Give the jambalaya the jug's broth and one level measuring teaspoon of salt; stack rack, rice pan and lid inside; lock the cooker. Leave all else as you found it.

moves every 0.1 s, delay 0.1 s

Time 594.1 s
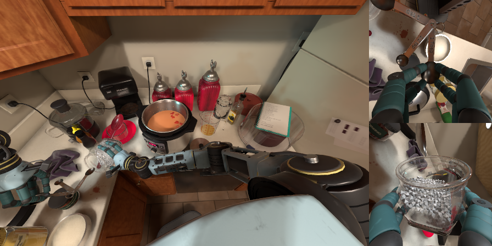C550 R410639317410525537492409541104t518441632i519561631m481558632r481443631e535606299 L378618272503594465530466411013t519515631i519486631m481484631r481516631e377567213 E475549

hold
hold
hold
hold
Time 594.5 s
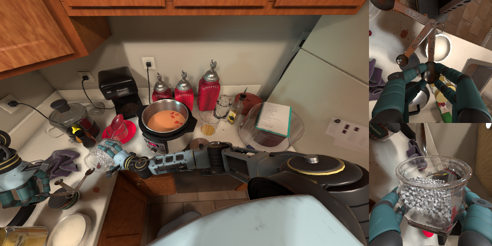C550 R410639317410525537492409541104t518441632i519561631m481558632r481443631e535606299 L378618272503594465530466411013t519515631i519486631m481484631r481516631e377567213 E475549

L502501502500501500500
R502497499502500501500 L502504506
R503497499502499501500 L502510512501503499500e501499514
R503497499503499501500 L501514518501504499500
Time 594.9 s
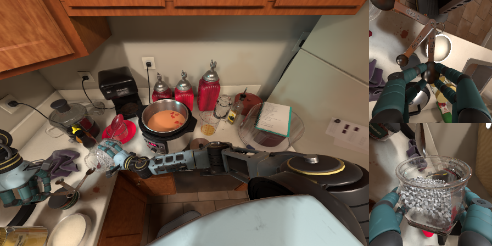C550 R410639317410524537492409541104t518441632i519561631m481558632r481443631e535607299 L378619273503594465529466411013t519515631i519486631m481484631r481516631e378567216 E475549

R503496499503499500500 L501517522501504499500t499488495i500519491m500520491r500480491
R503496499503499500500 L502518524501504499500t499486494i500521490m500523490r500478490
R502495499504499500500 L502517525t499484493i500524488m500525488r500475488
R502495499504499500500 L503514524501502500500i500525487m500526487r500474487
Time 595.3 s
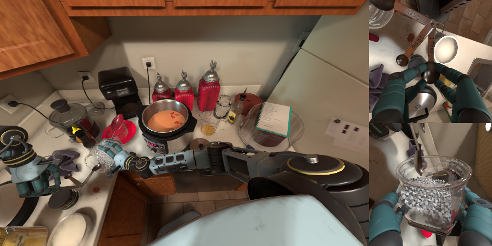C550 R411639317410524536491408538104t518441632i519561631m481558632r481443631e535606299 L378626281503594465524466409013t519515631i519486631m481484631r481516631e379569224 E475549

R502494499505499500500 L504511522502502500500
R503494499506499501500 L504508519
R503494500507500501500 L504505514504501501500
R503493499507500500500 L504502509505500501500
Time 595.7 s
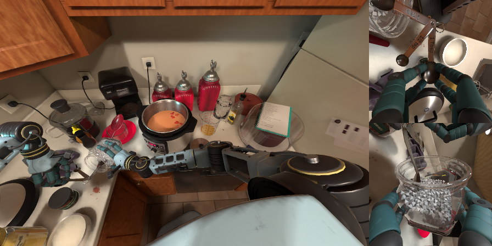C550 R411638317410522537490406533104t518441632i519561631m481558632r481443631e535606299 L378630289503594466522467408013t519515631i519486631m481484631r481516631e382571231 E475549

R502494499 L504497503507500501500
R502496498501500501500 L504493499507500501500
R502499497497500501500 L504488497
R502500497494500502500 L504484498
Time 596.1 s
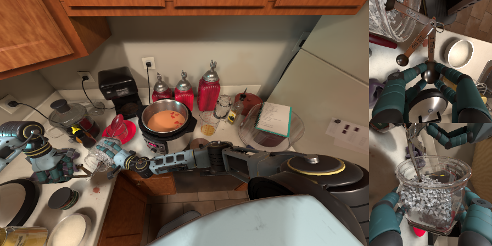C550 R411637317410521538490405530104t518441632i519561631m481558632r481443631e535606299 L379629291502596473522474406013t519515631i519486631m481484631r481515631e381571228 E475549

R502500498494500501500 L504481500500499500500
R502499499496500501500 L504479503498499500500t499489496i500518492m500519492r500481492
R502498499498500501500 L505478504496500499500e502488516
R503498499499500501500 L505478505494500499500e503484520
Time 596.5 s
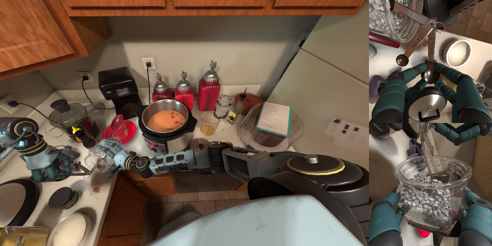C550 R410638317410523536490407536104t518441632i519561631m481558632r481443631e535606299 L380623291502596473523473406013t519515631i519486631m481484631r481516631e381568230 E475549

L505478505494500499500e504483522
R503497498500500501500 L505478504494499500500e504483518
L504480499495499500500e502485512
R502497498 L502484492496500500500e500489503
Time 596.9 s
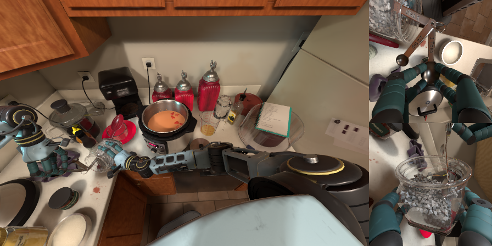C550 R411639317410524536491408538104t518441632i519561631m481558632r481443631e535607299 L381616293503594466523466409013t519515631i519485631m481484631r481515631e381562235 E475549

L501487487498500500500e497489496
L500489483e495488490
L500490481e494487487
L500490481t499487494i500520490m500522490r500479490e494487486
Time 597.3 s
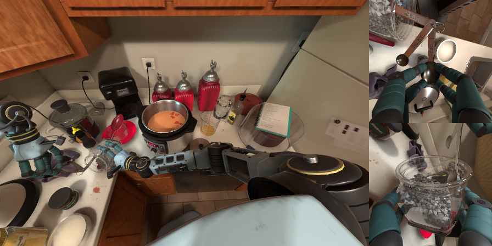C550 R410639317410524536491408538104t518441632i519561631m481558632r481443631e535607299 L380612289502593463523464410013t519514631i519485631m481484631r481515631e380558231 E475549

L501491481t499485494i500523489m500524489r500477489
L501491482t499484493i500525487m500526487r500474487
L500491482
L500492482t499489496i500518492m500519492r500482492
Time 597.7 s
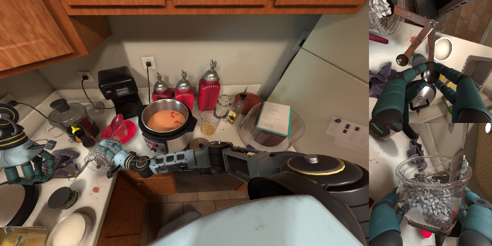C550 R411638317410524536491408538104t518441632i519561631m481558632r481443631e535606299 L379609283502593463523464410013t519514631i519485631m481484631r481515631e378554225 E475549

L500493485
L501495489
L502496494t499489495
hold
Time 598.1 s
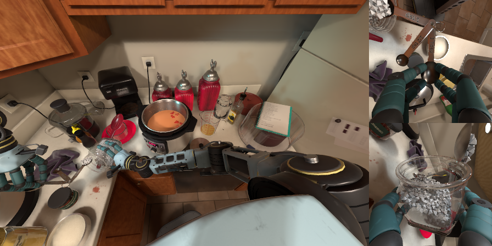C550 R411638317410524536491408538104t518441632i519561631m481558632r481443631e535606300 L379607278503593463523464410013t519514631i519485631m481484631r481515631e377554222 E475549

hold
hold
hold
hold
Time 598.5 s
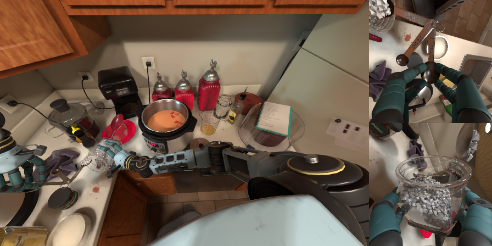C550 R411638317410524536491408538104t518441632i519561631m481558632r481443631e535606299 L379607278503593463523464410013t519514630i519485631m481484631r481515631e377554221 E475549

hold
hold
hold
hold
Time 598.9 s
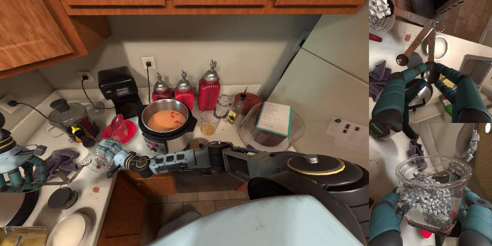C550 R411638317410524536491408538104t518441632i519561631m481558632r481443631e535606299 L379607278503593463523464410013t519514630i519485631m481484631r481515631e377554221 E475549

hold
hold
hold
hold
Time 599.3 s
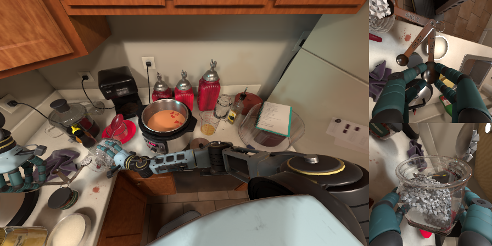C550 R411638317410524536491408538104t518441632i519561631m481558632r481443631e535606299 L379607278503593463523464410013t519514630i519485631m481484631r481515631e377554221 E475549

hold
hold
hold
hold
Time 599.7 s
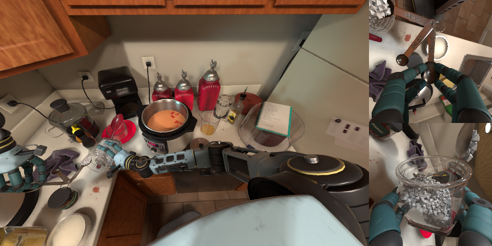C550 R411638317410524536491408538104t518441632i519561631m481558632r481443631e535606299 L379607278503593463523464410013t519514630i519485631m481484631r481515631e377554221 E475549

hold
hold
hold
hold
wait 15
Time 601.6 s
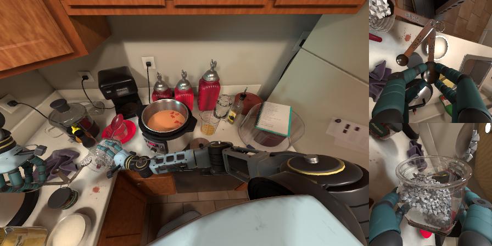C550 R411638317410524536491408538104t518441632i519561631m481558632r481443631e535606299 L379607278503593463523464410013t519514630i519485631m481484631r481515631e377554221 E475549

hold
hold
hold
hold
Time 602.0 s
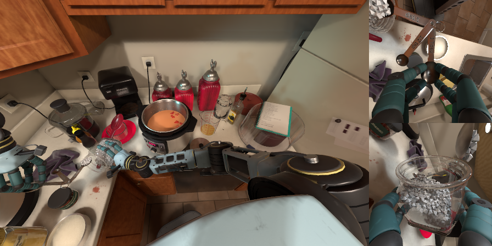C550 R411638317410524536491408538104t518441632i519561631m481558632r481443631e535606299 L379607278503593463523464410013t519514630i519485631m481484631r481515631e377554221 E475549

hold
hold
hold
hold
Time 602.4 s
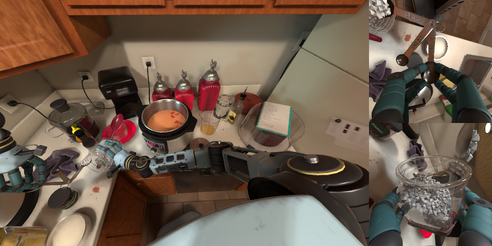C550 R411638317410524536491408538104t518441632i519561631m481558632r481443631e535606299 L379607278503593463523464410013t519514630i519485631m481484631r481515631e377554221 E475549

hold
hold
hold
hold
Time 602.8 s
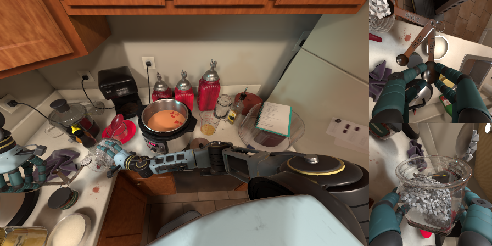C550 R411638317410524536491408538104t518441632i519561631m481558632r481443631e535606299 L379607278503593463523464410013t519514630i519485631m481484631r481515631e377554221 E475549

hold
R501497497499499501500 L502499499
R500498496498498501500 L502499498500500499500
R497500495495496501500 L501500498
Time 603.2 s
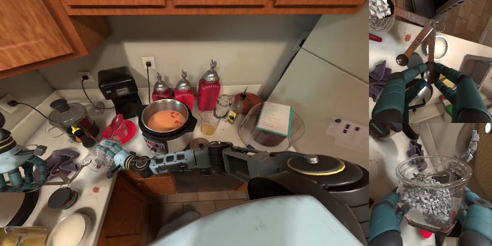C550 R410638317409524535491408539104t518441632i519561631m481558632r481443631e535606299 L379607278503593463523464410013t519514630i519485631m481484631r481515631e377554221 E475549

R495501494492495501500 L501501498501500498500
R494502492490493501500 L501502498501500498500
R494502492490493501500 L501501498501499497500
R496501494493495501500 L503498499497497497500
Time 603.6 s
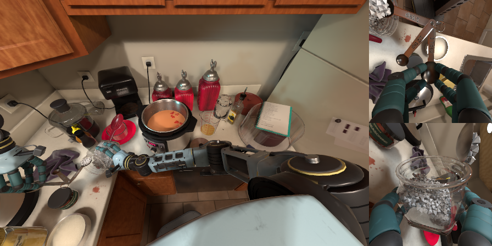C550 R408640314407527526488413547104t518441632i519561631m481558632r481443631e533605300 L379608278505593464522463410013t519514630i519485631m481484631r481515631e377554221 E475549

R499499497497497501500 L505495501493495498500
L506494502491494498500e504496521
R502496500502499501500 L506494504491495498500e504494523
L506496507492496499500e505494524
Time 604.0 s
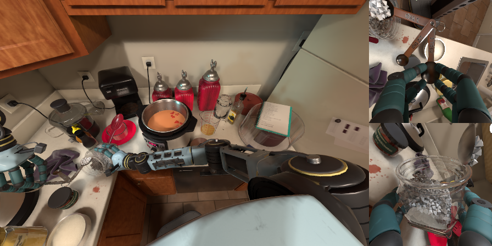C550 R406641314406527521487415551104t518441632i519561631m481558632r481443631e532605300 L379607279511590457526456414013t519514630i519485631m481484631r481515631e378554226 E475549

L505499510494497499500e507495524
Re497498502 L504503513e508495524
L503506514499499500500e508496522
R503497499 L503508515e507502521
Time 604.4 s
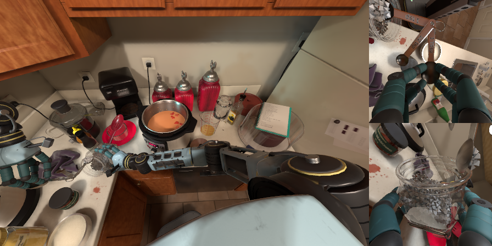C550 R406642314406527521487415550104t518441632i519561631m481558632r481444631e532605300 L380608282513586451528449419013t519514630i519485631m481484631r481515631e380553232 E475549

L502508515e508504520
L502510513502500501500
L502512508504500501500t499487495i500520490m500522490r500479491
L502512501506500502500t499485494i500523489m500524488r500477489
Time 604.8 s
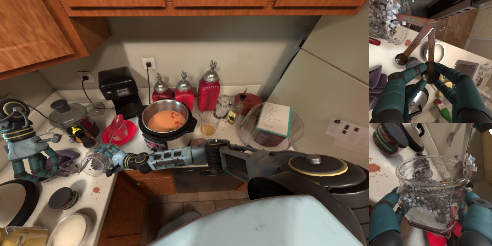C550 R406641314406527521487415550104t518441632i519561631m481558632r481443631e532604300 L380612288513586451529450419013t519514630i519485631m481484631r481515631e382554238 E475549

L501512494508501502500t499484493i500525487m500527487r500474487
L501511489510501503500t499485494i500523489m500524489r500477489
L501509486511501503500t499487494i500520490m500522490r500479490
L502507485511501502500t499486494i500523489m500524488r500477489
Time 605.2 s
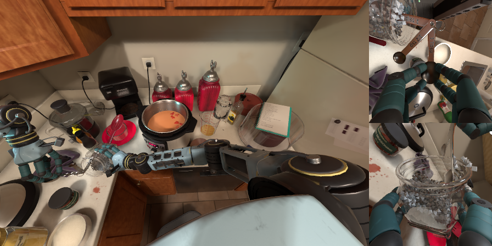C550 R406641313406527521487415550104t518441632i519561631m481558632r481444631e532604300 L380617287510591460529459414013t519514630i519485631m481484631r481515631e380555231 E475549

L502505484511501502500t499487495i500520491m500522490r500479491
L502504482512501502500t499489496i500518492m500519492r500482492
L502502480512501503500
L502500478512500503500
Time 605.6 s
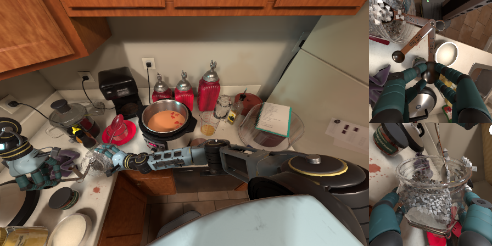C550 R406641314406527521487415550104t518441632i519561631m481558632r481443631e532604300 L380619282507596473529472408013t519514631i519485631m481484631r481515631e377555218 E475549

R502497498500501501500 L502498476512500503500
L502495474511500502500
R503497498499500501500 L503494474510500502500
R503497499 L502494479508500502500t499488495i500519491m500521491r500480491
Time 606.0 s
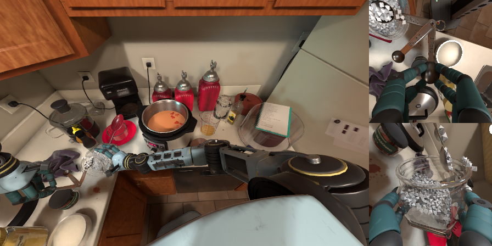C550 R406642314406527522487415551104t518441632i519561631m481558632r481444631e532605300 L379619274503599487529487405013t519514631i519485631m481484631r481515631e377555202 E475549

L503495485505500501500t499489496i500518492m500519492r500482492
L502496491
L502498496501500500500
hold
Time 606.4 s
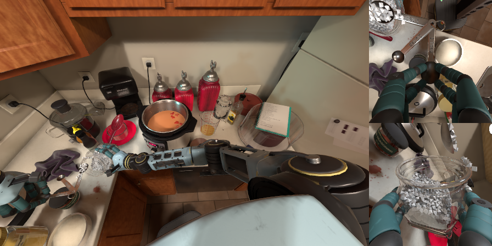C550 R406642314406527521487415552104t518441632i519561631m481558632r481444631e532605301 L379618269502600493530493405013t519514631i519485631m481484631r481515631e377555196 E475549

hold
hold
hold
hold
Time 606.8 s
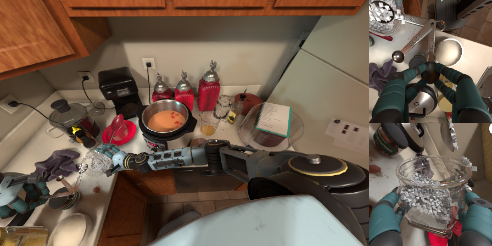C550 R406642314406527521487415552104t518441632i519561631m481558632r481444631e532605300 L380618269502600494530493405013t519514631i519485631m481484631r481515631e377555196 E475549

hold
hold
hold
hold
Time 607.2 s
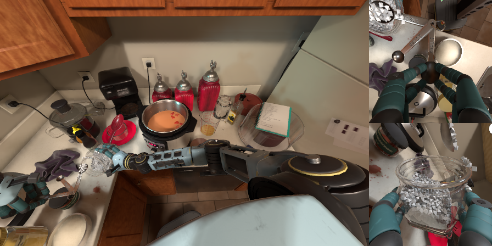C550 R406642314406527521487415552104t518441632i519561631m481558632r481444631e532605300 L380618269502600494530493405013t519514631i519485631m481484631r481515631e377555196 E475549

hold
hold
hold
hold
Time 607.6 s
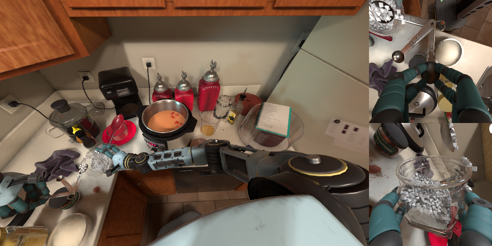C550 R406642314406527521487415552104t518441632i519561631m481558632r481444631e532605300 L380618269502600494530493405013t519514631i519485631m481484631r481515631e377555196 E475549

hold
hold
hold
hold
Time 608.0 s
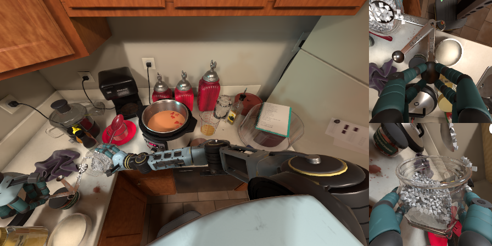C550 R406642314406527521487415552104t518441632i519561631m481558632r481444631e532605300 L380618269502600494530493405013t519514631i519485631m481484631r481515631e378555196 E475549

hold
hold
hold
hold
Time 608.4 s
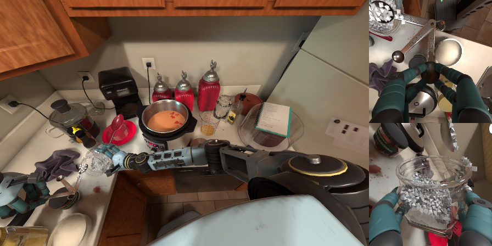C550 R406642314406527521487415552104t518441632i519561631m481558632r481444631e532605300 L380618269502600494530493405013t519514631i519485631m481484631r481515631e377555196 E475549

hold
hold
hold
hold
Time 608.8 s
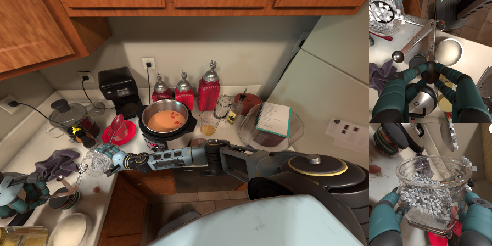C550 R406642314406527521487415552104t518441632i519561631m481558632r481444631e532605300 L380618269502600494530493405013t519514631i519485631m481484631r481515631e377555196 E475549

hold
hold
hold
hold
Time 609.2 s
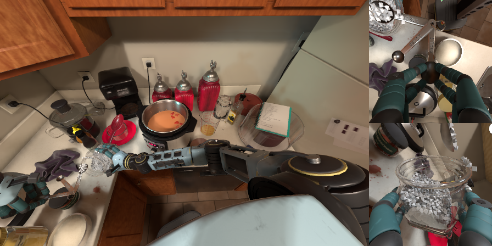C550 R406642314406527521487415552104t518441632i519561631m481558632r481444631e532605300 L380618269502600494530493405013t519514631i519485631m481484631r481515631e378555196 E475549

hold
hold
hold
hold
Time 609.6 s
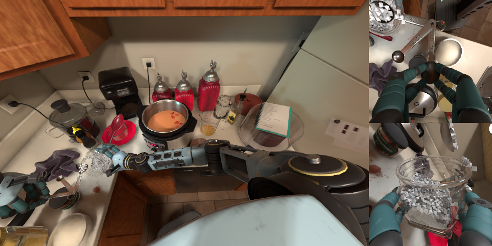C550 R406642314406527521487415552104t518441632i519561631m481558632r481444631e532605300 L380618269502600494530493405013t519514631i519485631m481484631r481515631e377555196 E475549

hold
hold
hold
hold
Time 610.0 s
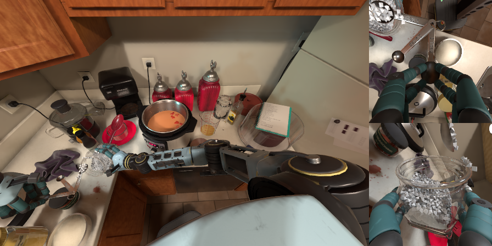C550 R406642314406527521487415552104t518441632i519561631m481558632r481444631e532605300 L380618269502600494530493405013t519514631i519485631m481484631r481515631e377555196 E475549

hold
hold
hold
hold
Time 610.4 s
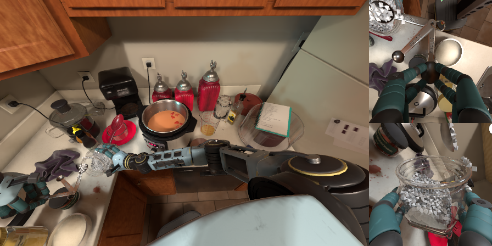C550 R406642314406527521487415552104t518441632i519561631m481558632r481444631e532605300 L380618269502600494530493405013t519514631i519485631m481484631r481515631e377555196 E475549

hold
hold
hold
hold
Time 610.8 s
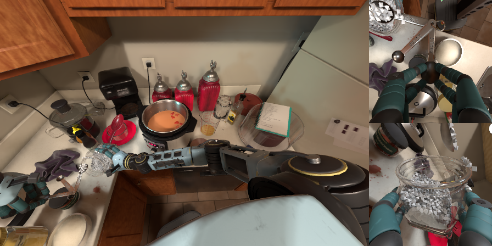C550 R406642314406527521487415552104t518441632i519561631m481558632r481444631e532605300 L380618269502600494530493405013t519514631i519485631m481484631r481515631e377555196 E475549

hold
hold
hold
hold
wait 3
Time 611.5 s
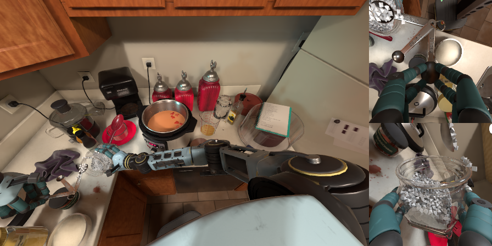C550 R406642314406527521487415552104t518441632i519561631m481558632r481444631e532605300 L380618269502600494530493405013t519514631i519485631m481484631r481515631e377555196 E475549

hold
hold
hold
hold
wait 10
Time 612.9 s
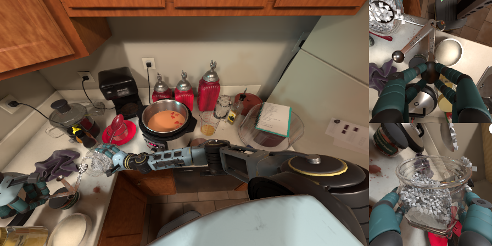C550 R406642314406527521487415552104t518441632i519561631m481558632r481443631e532605300 L380618269502600494530493405013t519514631i519485631m481484631r481515631e377555196 E475549

hold
hold
hold
hold
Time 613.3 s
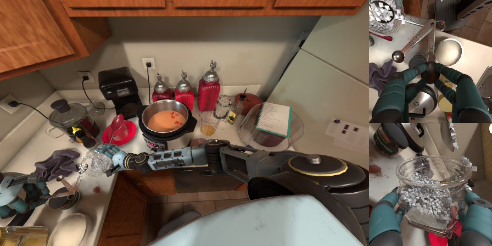C550 R406642314406527521487415552104t518441632i519561631m481558632r481443631e532605300 L380618269502600494530493405013t519514631i519485631m481484631r481515631e377555196 E475549

hold
hold
hold
hold
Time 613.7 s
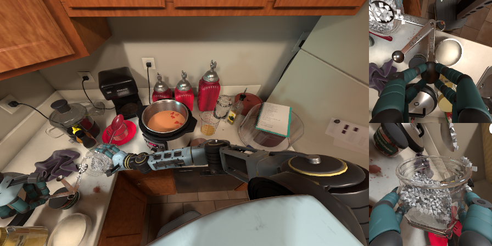C550 R406642314406527521487415552104t518441632i519561631m481558632r481443631e532605300 L380618269502600494530493405013t519514631i519485631m481484631r481515631e377555196 E475549

hold
R502496499502500500500
R502495500504500500500
R503493502508500501500
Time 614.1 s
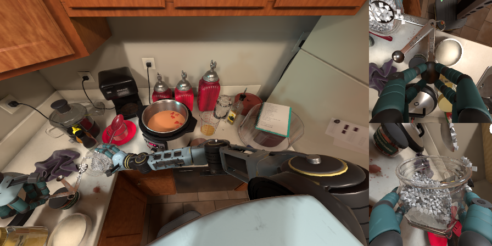C550 R406641314406527521487415550104t518441632i519561631m481558632r481444631e532604301 L380618269502600494530493405013t519514631i519485631m481484631r481515631e377555196 E475549

R503491504512500501500
R503490505514500501500
R503489505514501501500
R503489505514501501500
